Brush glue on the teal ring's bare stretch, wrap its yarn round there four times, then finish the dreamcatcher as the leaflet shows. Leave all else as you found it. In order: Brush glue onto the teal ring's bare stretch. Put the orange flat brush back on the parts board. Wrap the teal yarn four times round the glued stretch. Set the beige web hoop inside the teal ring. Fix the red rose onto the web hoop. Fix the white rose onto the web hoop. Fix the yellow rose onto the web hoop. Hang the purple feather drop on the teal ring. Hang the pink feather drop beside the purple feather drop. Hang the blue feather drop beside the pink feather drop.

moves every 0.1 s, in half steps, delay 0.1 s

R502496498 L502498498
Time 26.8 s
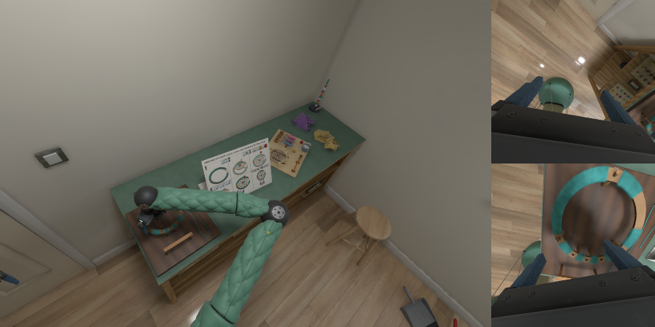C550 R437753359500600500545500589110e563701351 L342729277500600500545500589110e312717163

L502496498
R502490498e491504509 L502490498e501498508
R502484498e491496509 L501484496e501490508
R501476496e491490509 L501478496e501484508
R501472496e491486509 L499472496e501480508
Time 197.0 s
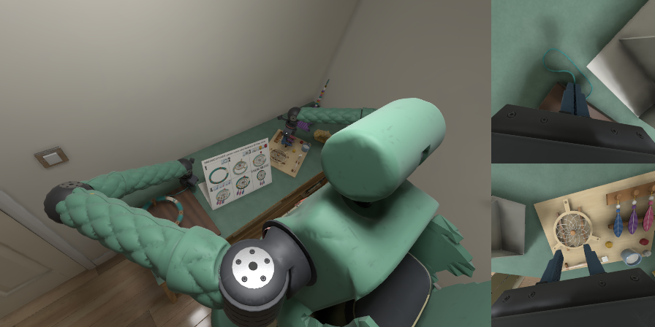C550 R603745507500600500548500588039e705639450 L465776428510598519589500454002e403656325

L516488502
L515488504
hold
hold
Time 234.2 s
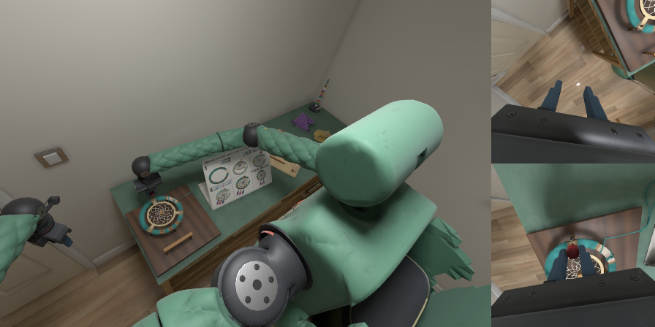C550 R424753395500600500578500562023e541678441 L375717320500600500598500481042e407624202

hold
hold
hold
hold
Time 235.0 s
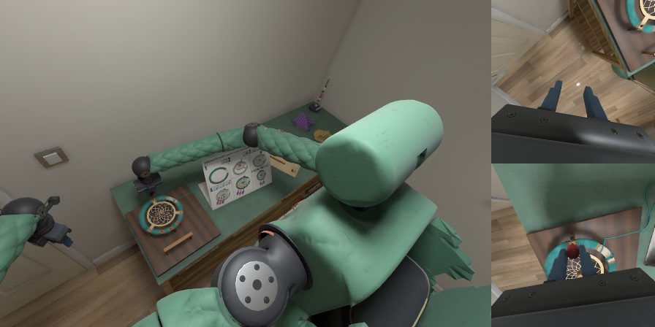C550 R424754394500600500578500562023e541679441 L375717320500600500598500481042e407624202

R506526492e485512481
R506520495
R504514498
R503514500
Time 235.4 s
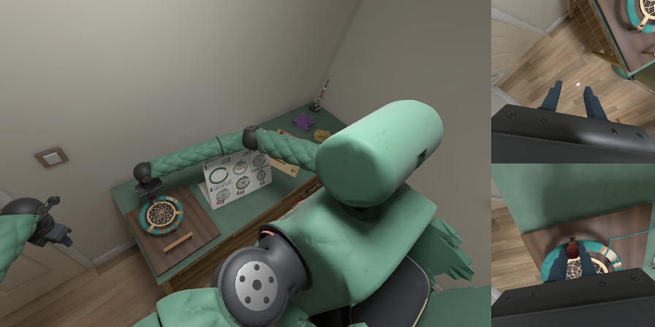C550 R425760393500600500578500562023e541681439 L375717320500600500598500481042e407624202

R503512500
R503506500
hold
hold
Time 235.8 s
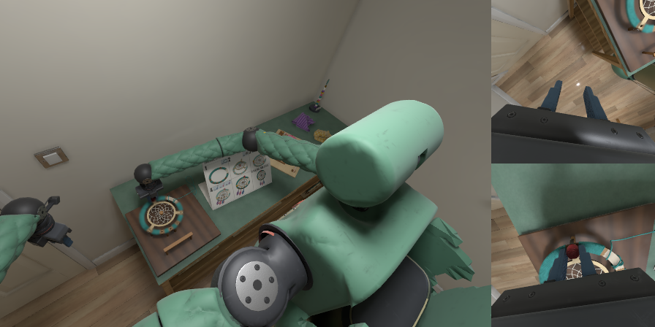C550 R425763393500600500578500562023e541683439 L375717320500600500598500481042e407624202

hold
R503500500
R503496500
hold
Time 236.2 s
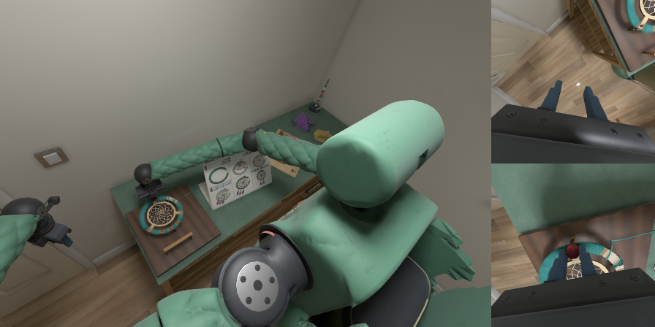C550 R425763393500600500578500562023e541683439 L375717320500600500598500481042e407624202

hold
hold
hold
hold
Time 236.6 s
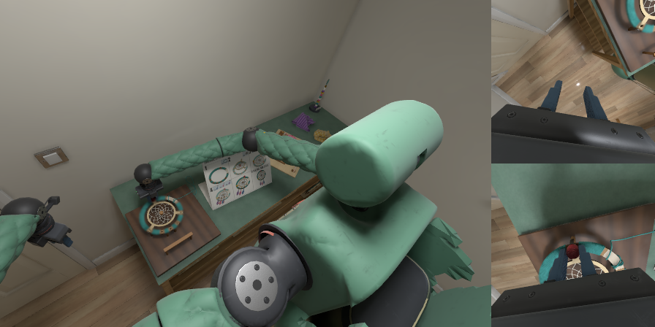C550 R425763393500600500578500562023e541683439 L375717320500600500598500481042e407624202

R503496500500500500515
hold
R503498500
hold
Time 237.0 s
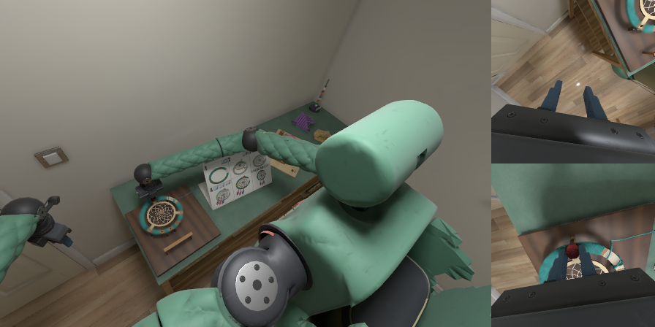C550 R425763393500600500578500562031e541683439 L375717320500600500598500481042e407624202

hold
hold
hold
hold
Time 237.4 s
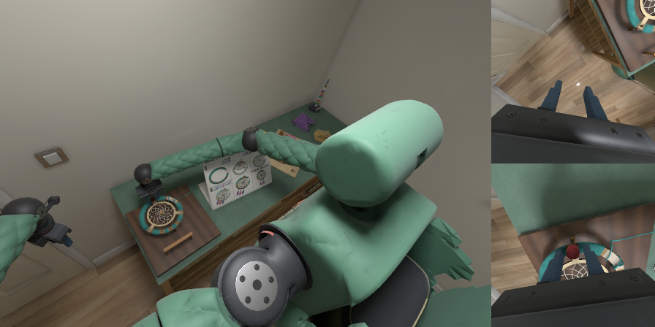C550 R424763393500600500578500562038e541683439 L375717320500600500598500481042e407624202

R505462506
R508434519
R517446556e508470526
R526480591e524480531
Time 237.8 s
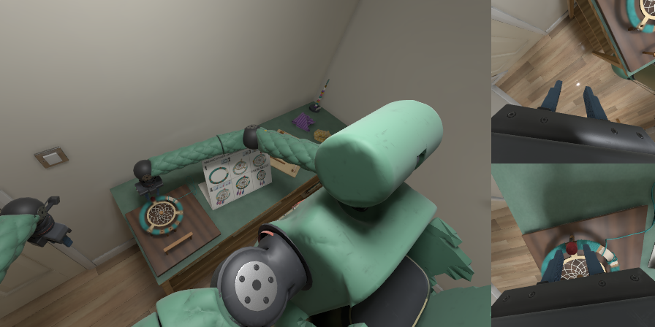C550 R425756395500600500578500562038e542680441 L375717320500600500598500481042e407624202

R529494610e530486530
R531500607e530492526
R535500608e533492526
R539500601e534494524
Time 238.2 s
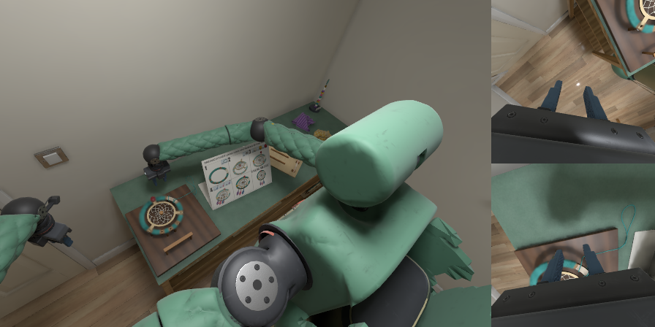C550 R430754417500600500578500562038e551676450 L375717320500600500598500481042e407624202

R548498598e540492526
R559500594e546494528
R569498591e555494530
R572498583e558498527
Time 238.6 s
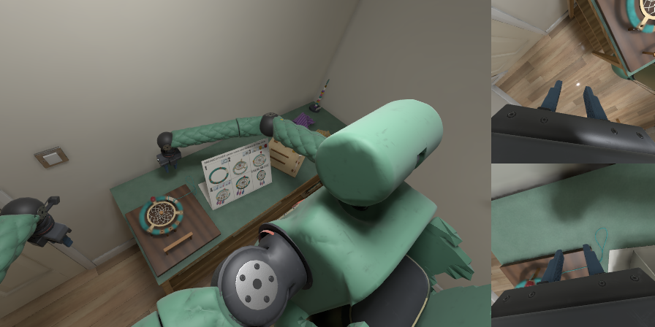C550 R440754438500600500578500562038e564673459 L375717320500600500598500481042e407624202

R579498581e562496528
R585500576e566496526
R589500568e570494524
R594500565e571494522
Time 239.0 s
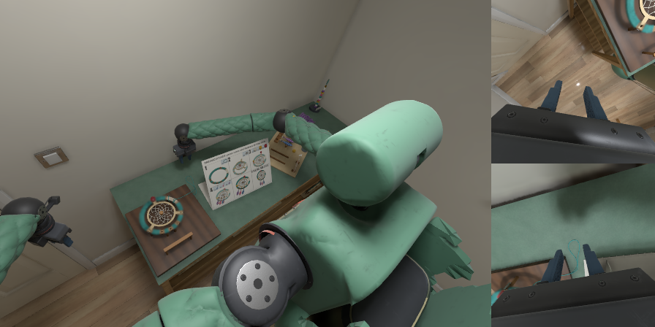C550 R457755456500600500578500562038e581672466 L375717320500600500598500481042e407624202

R593500559e571494519
R593500559e572494515
R596500559e574496512
R598500560e573492511
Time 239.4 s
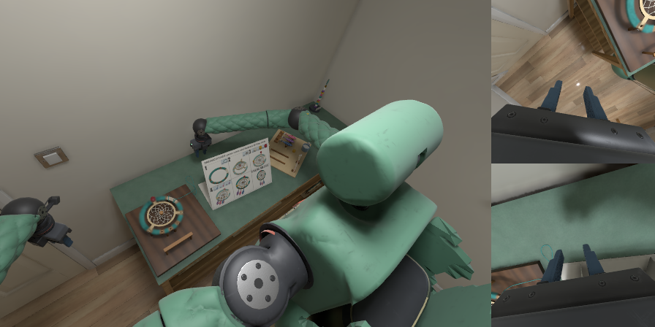C550 R477755470500600500578500562038e601669472 L375717320500600500598500481042e407624202

R598502560e571490509
R594500558e566490506
R597500557e569490502
R596500559e567488501
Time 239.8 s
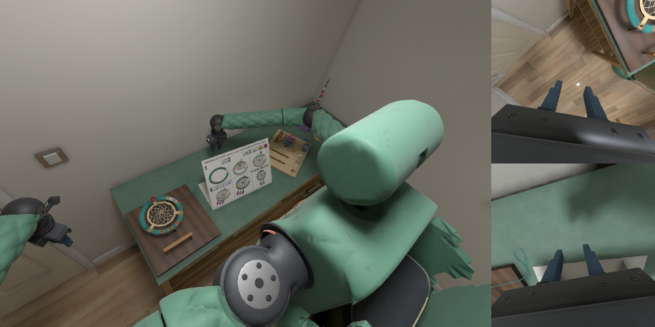C550 R497756483500600500578500562038e620666474 L375717320500600500598500481042e407624202

R594500558e561490499
R598500560e562488498
R596500559e559488495
R596500559e556490493
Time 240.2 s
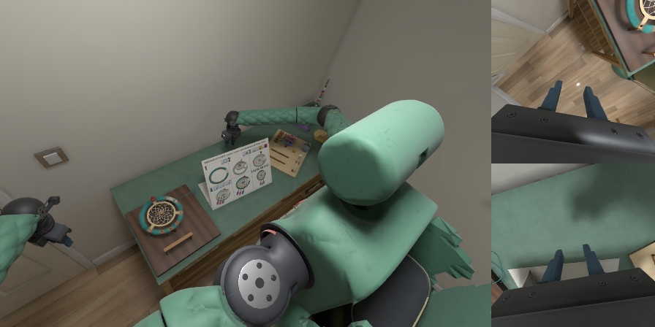C550 R518756496500600500578500562038e638662474 L375717320500600500598500481042e407624202

R594500558e552490492
R596500559e549488492
R596500559e547488491
R596500559e543490490
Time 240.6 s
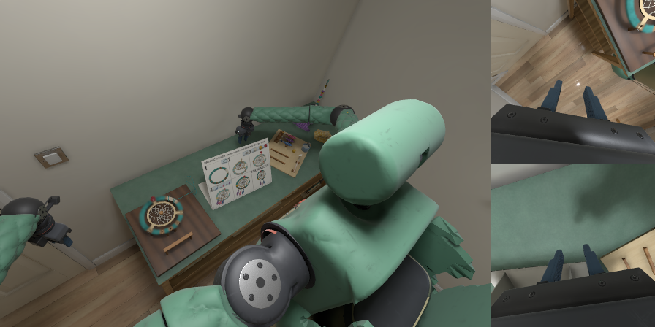C550 R539757509500600500578500562038e653659472 L375717320500600500598500481042e407624202

R596500559e541490489
R597502557e539492489
R596502556e533492490
R598500560e530492490
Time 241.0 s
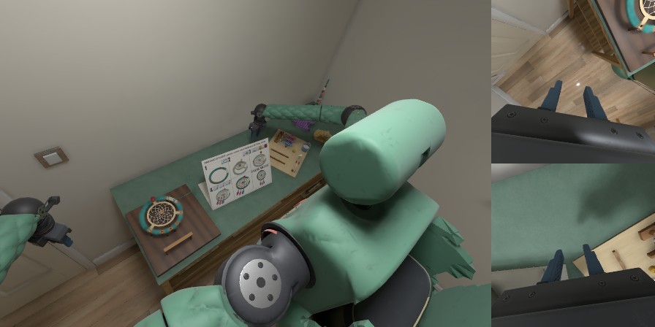C550 R559757522500600500578500562038e665655469 L375717320500600500598500481042e407624202

R596498559e527494491
R598500556e525496491
R601500552e526494490
R600500547e522494491
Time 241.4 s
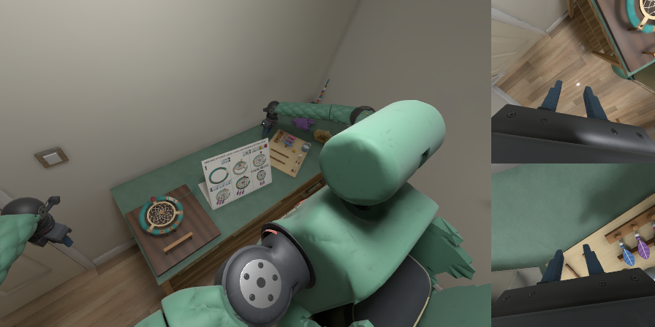C550 R580758535500600500578500562038e675652466 L375717320500600500598500481042e407624202

R601500542
R605500538
R608500530
R610500524
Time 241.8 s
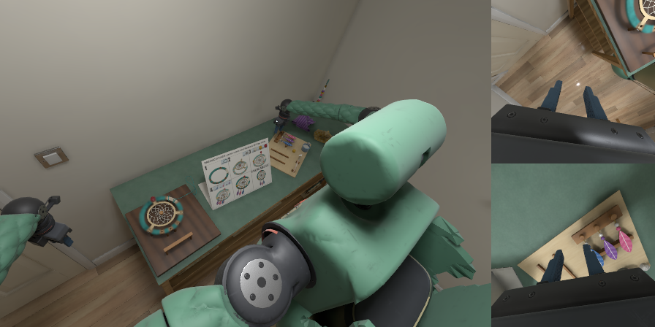C550 R602759545500600500578500562038e683650462 L375717320500600500598500481042e407624202

R607500515
R609498509
R613498501e535482481
R610500494
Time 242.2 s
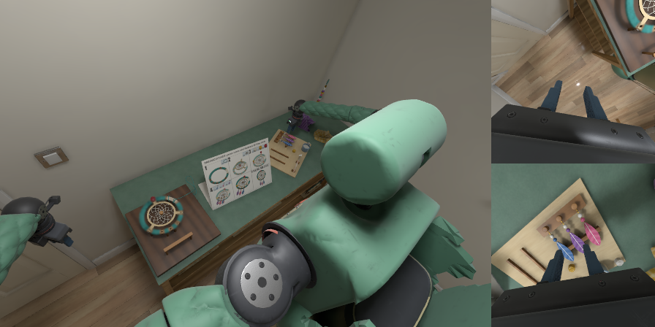C550 R626759549500600500578500562038e693647457 L375716320500600500598500481042e407624202

R609498490
R612500485
R609500486
R598510487
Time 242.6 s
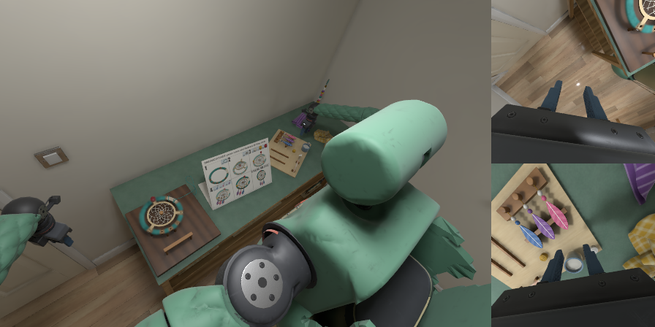C550 R651760548500600500578500562038e703642450 L375716320500600500598500481042e407624202

R569530492
R534546496
R511542496
R502526497
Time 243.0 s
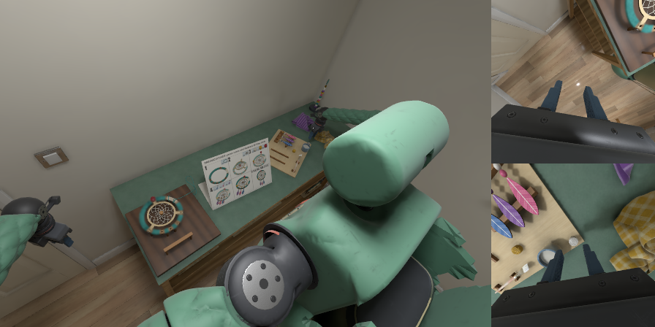C550 R666766546500600500578501562038e706642448 L375716320500600500598500481042e407624203

R500510497
hold
hold
hold
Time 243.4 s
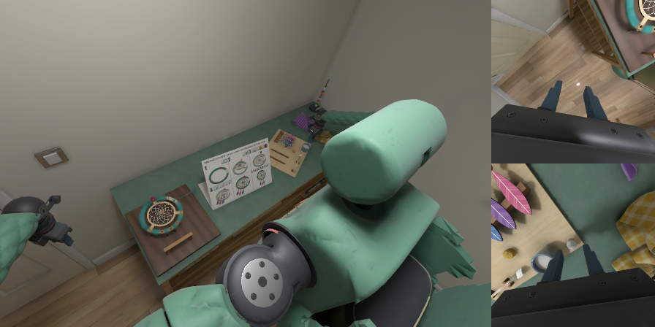C550 R667771546500600500578500562038e705644448 L375716320500600500598500481042e407624203

R500496497
hold
R497498498
R496498495
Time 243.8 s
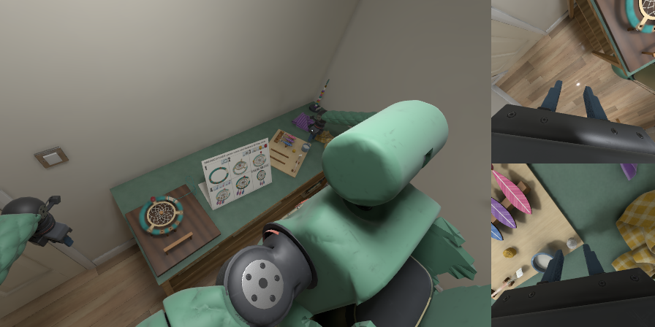C550 R667770546500600500578500562038e705644448 L375716320500600500598500481042e407624203

R496496495
hold
hold
hold
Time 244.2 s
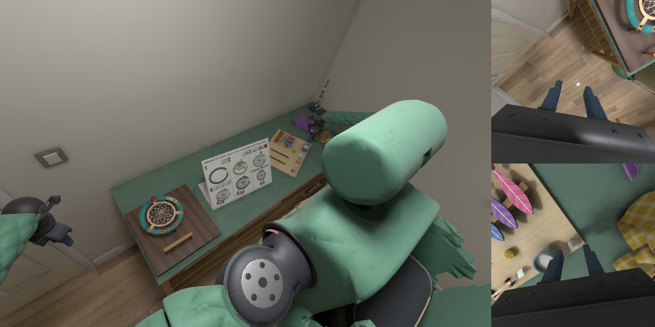C550 R666771546500600500578500562038e705644448 L375716320500600500598500481042e407624203

R501514496
R502534497
R502538497
R501532496e476520514
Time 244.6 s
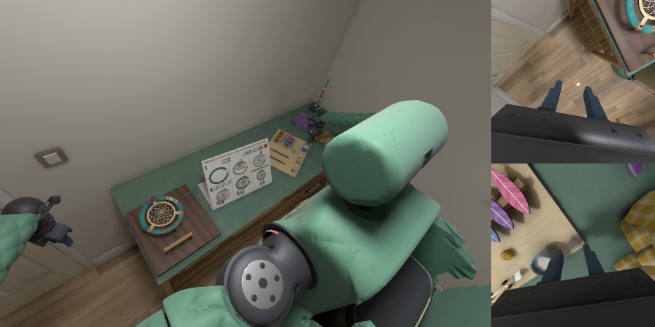C550 R666774546500600500578500562038e704646449 L375716320500600500598500481042e407624203

R501526496
R500518497
R500508497
hold
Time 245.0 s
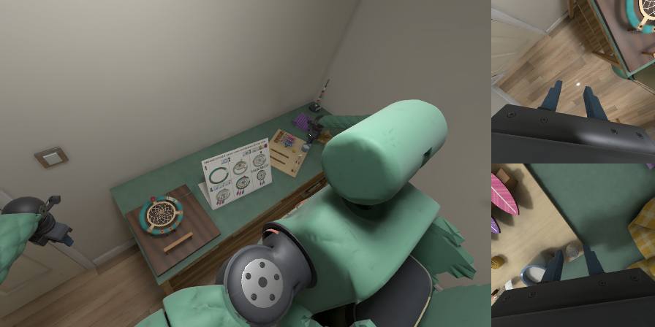C550 R667781546500600500578500562038e701649450 L375716320500600500598500481042e407624203

hold
R500496497501500498462
hold
hold
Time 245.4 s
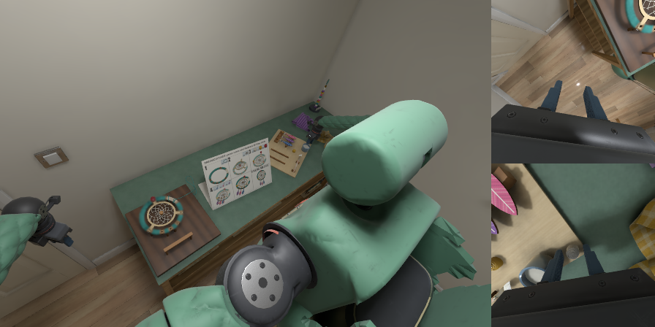C550 R666782546500600500578500562038e701649451 L375716320500600500598500481042e407624203

hold
hold
hold
hold
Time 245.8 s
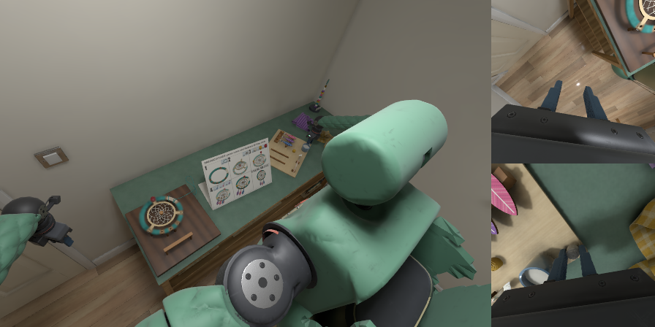C550 R666782546500600500578500562023e701649451 L375716320500600500598500481042e407624203

hold
hold
hold
R501494498
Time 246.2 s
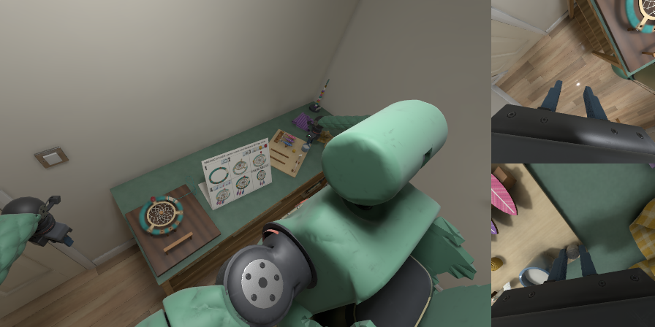C550 R666782546500600500578500562023e701649451 L375716320500600500598500481042e407624203

hold
hold
hold
R501460496
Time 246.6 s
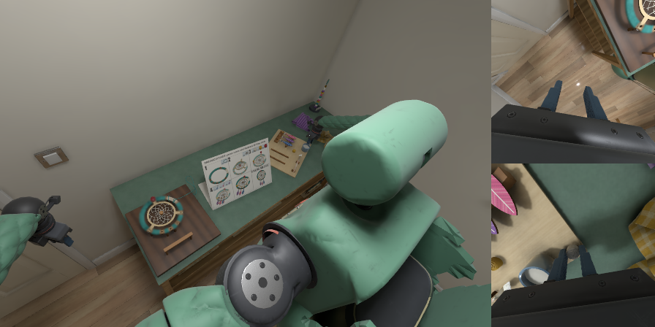C550 R667781546500600500578500562023e701649451 L375716320500600500598500481042e407624203

R501422496
R499398494
R491392488499500502500
R472406468
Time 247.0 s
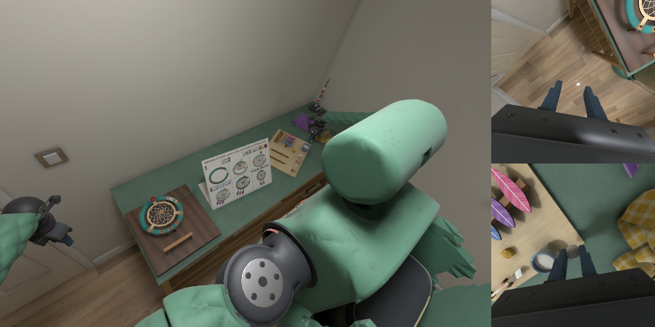C550 R667768545501600501578499562023e707642447 L375716320500600500598500481042e407624202

R449430445
R431456429
R424470421
R422478417
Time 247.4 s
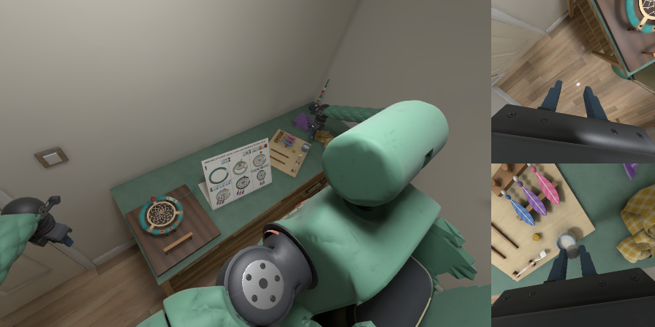C550 R657752535500600501578499562023e715634441 L375716320500600500598500481042e407624203

R425478417
R425480417
R424480419
R424478419
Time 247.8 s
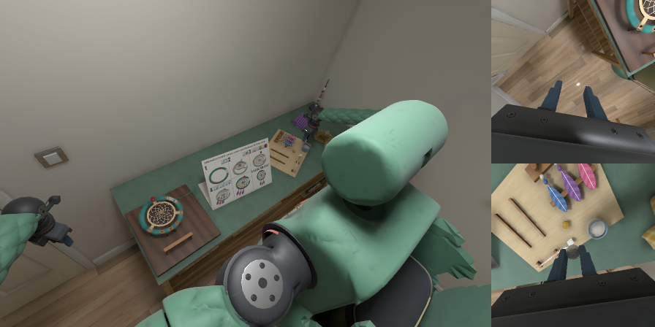C550 R640748518500600500578500562023e718631439 L375716320500600500598500481042e407624203

R425480420
R425480420
R427478421
R424478419
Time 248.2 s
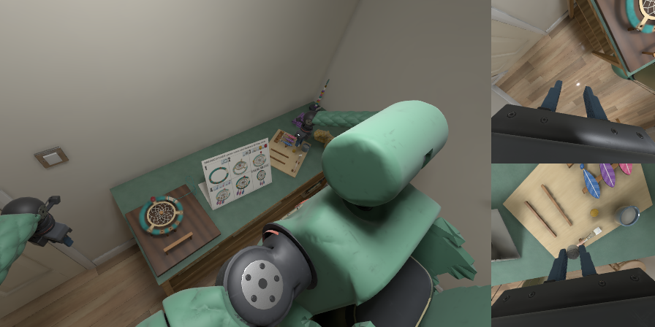C550 R623744500500600500578500562023e718631438 L375716320500600500598500481042e407624203

R425480417e476512524
R428480419
R417476414
R422480417
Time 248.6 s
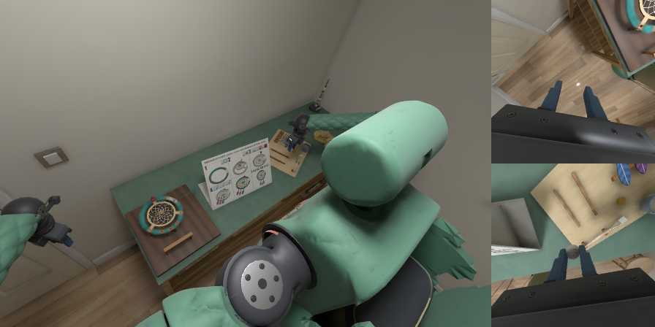C550 R607740483500600500578500562023e715632441 L375717320500600500598500481042e407624203

R424482421
R421484422
R421486422
R421488426
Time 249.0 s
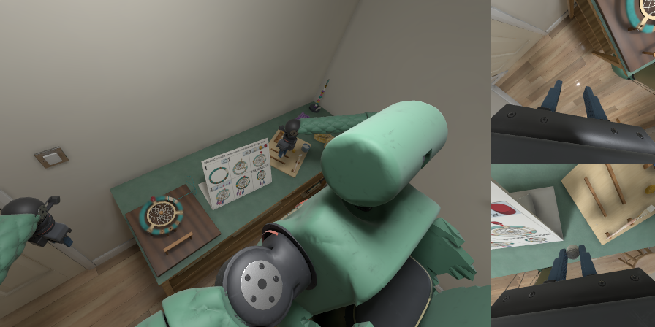C550 R589736465500600500578500562023e707638448 L375717320500600500598500481042e407624203

R418490429e426544547
R414492428e417546549
R414494428e409546549
R414498431
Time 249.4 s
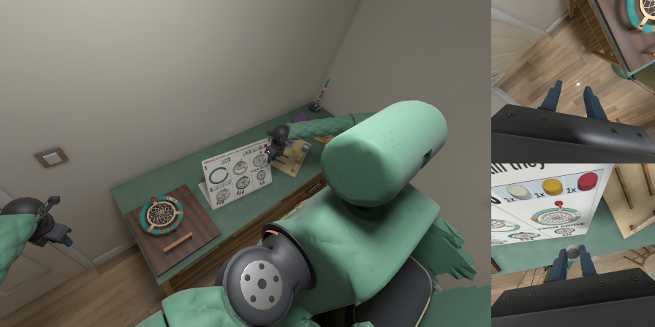C550 R571734450500600500578500562023e693647457 L375717320500600500598500481042e407624203

R412500434
R410502433
R412504437e386552533
R411506442e382548528
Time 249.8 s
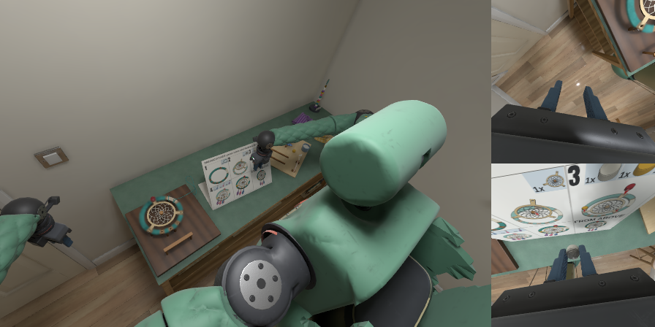C550 R551735435500600500578500562023e672658466 L375717320500600500598500481042e407624203

R408508442e376548523
R408508442e377548516
R408506442e377546509
R408506442e376542503
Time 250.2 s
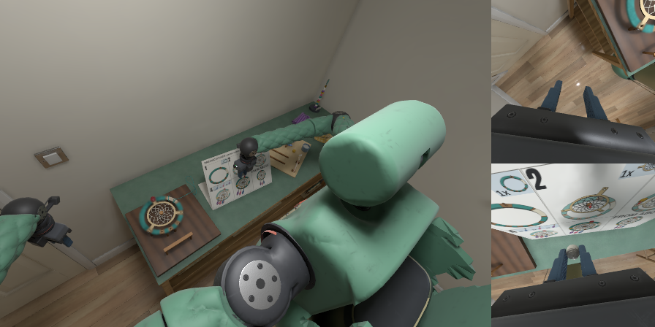C550 R531737422501600500578500562023e646669470 L375717320500600500598500481042e407624202

R410508443e378540497
R410508443e379538490
R410506443e381534484
R408506442e380532478
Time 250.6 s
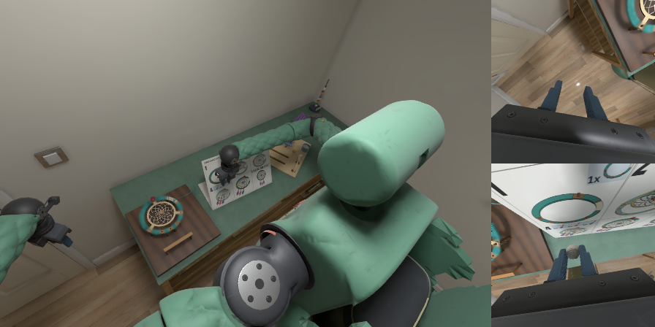C550 R510739410501600500578499562023e620677470 L375717320500600500598500481042e407624202

R408508442e381530474
R410508443e386526471
R408508442e386524465
R408506442e388520459
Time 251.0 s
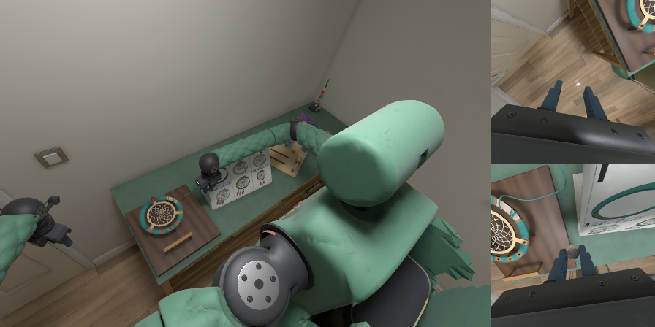C550 R489741397501600500578499562023e596683465 L375717320500600500598500481042e407624202

R410506443e393518455
R419508448e405516457
R428512452e415516457
R447514467e438512465
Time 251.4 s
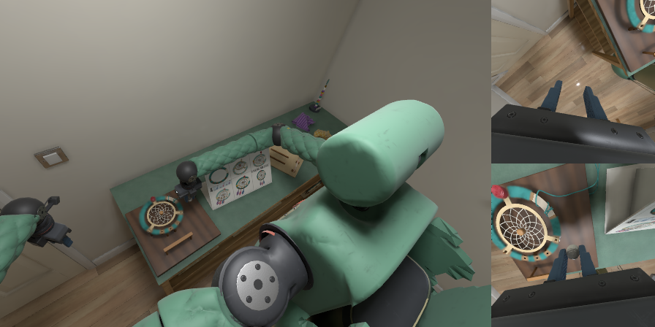C550 R469743385501600500578499562023e573687456 L375717320500600500598500481042e407624202

R467518480
R487526490
R498532496
R503524500
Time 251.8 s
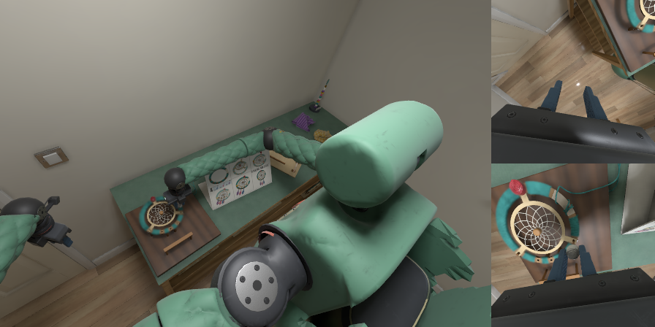C550 R460748380500600500578500562023e565690450 L375717320500600500598500481042e407624202

R503514500
hold
hold
hold
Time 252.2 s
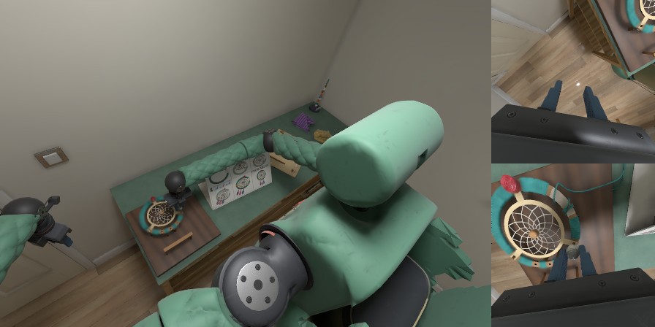C550 R460753380500600500578500562023e566692449 L375717320500600500598500481042e407624202

R503498500
hold
hold
hold
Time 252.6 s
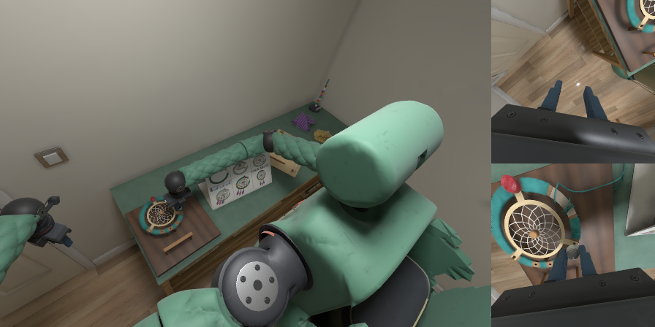C550 R460753380500600500578500562023e566692449 L375717320500600500598500481042e407624202

hold
hold
R504498501
hold
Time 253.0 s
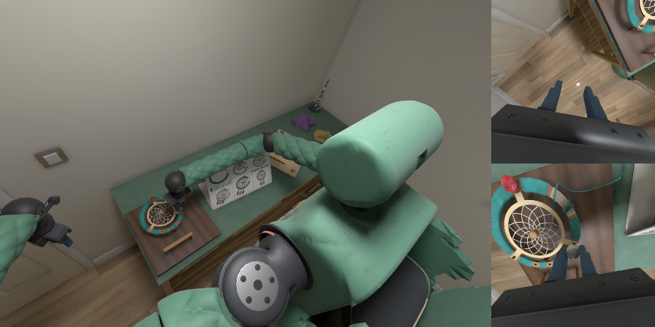C550 R460753380500600500578500562023e566692449 L375717320500600500598500481042e407624202

hold
hold
R507512498
R509526495
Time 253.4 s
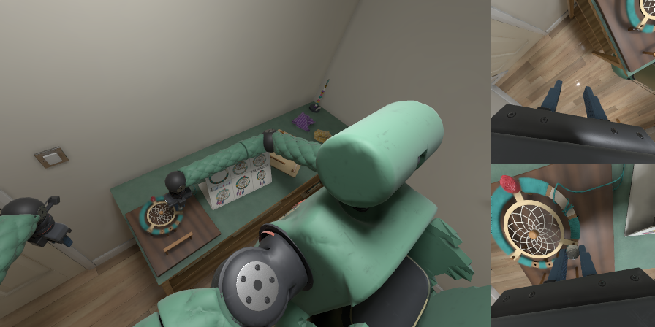C550 R460753380500600500578500562023e566692449 L375717320500600500598500481042e407624202

R509530495
R508526496
R507522498
R503518500e490502493
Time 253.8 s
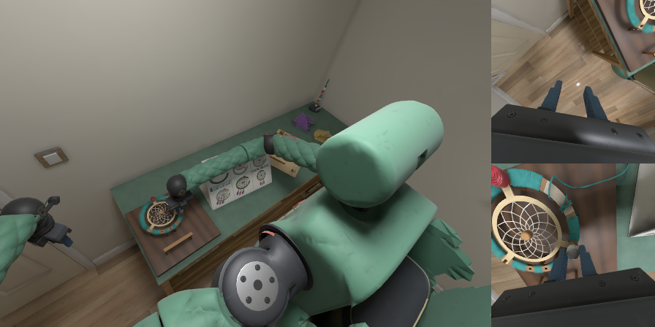C550 R461759379500600500578500562023e567695448 L375717320500600500598500481042e407624202

R503514500
R504516501
R504510501
hold
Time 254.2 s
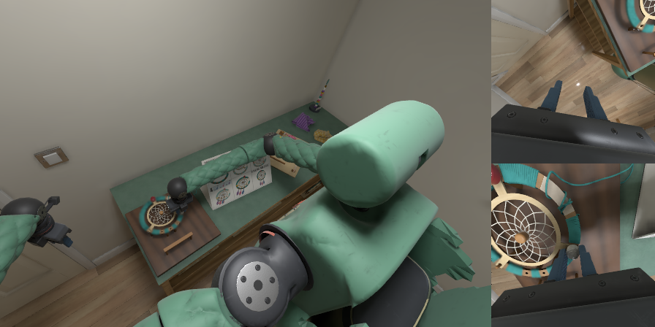C550 R461763379500600500578500562023e567696447 L375717320500600500598500481042e407624202

hold
R504500501
R504496501
hold
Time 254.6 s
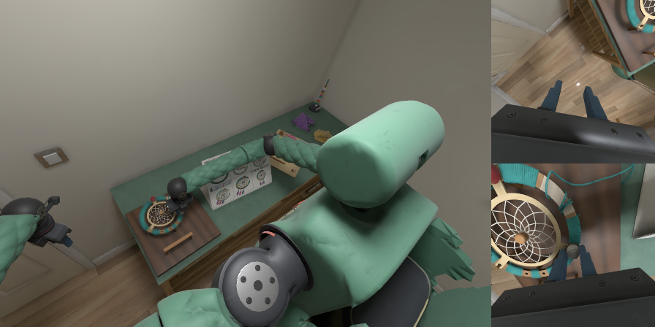C550 R461763379500600500578500562023e567696447 L375717320500600500598500481042e407624202

R504494501
hold
hold
hold
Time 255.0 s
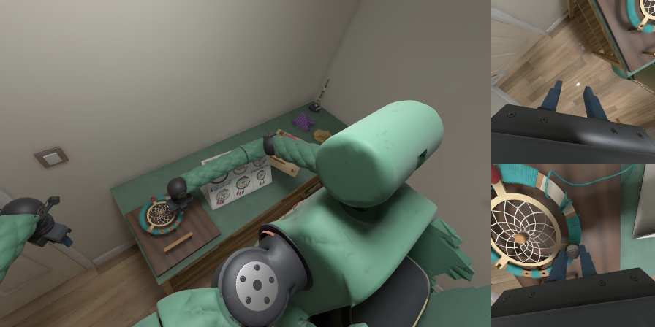C550 R461763379500600500578500562023e567696447 L375717320500600500598500481042e407624202

R504496501500500500515
hold
hold
hold
